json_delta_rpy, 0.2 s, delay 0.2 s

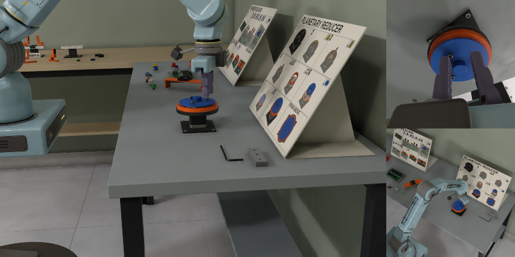R 602 -124 100, 1 0 -100, -38 -92 0, 24. Camera 469 -1267 349, 8 95 -29, 100 -9 -2

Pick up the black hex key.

{"arm": {"position": {"x": -0.6, "y": -41.3, "z": -4.6}, "rotation": {"roll": -0.5, "pitch": -0.1, "yaw": 17.7}}}
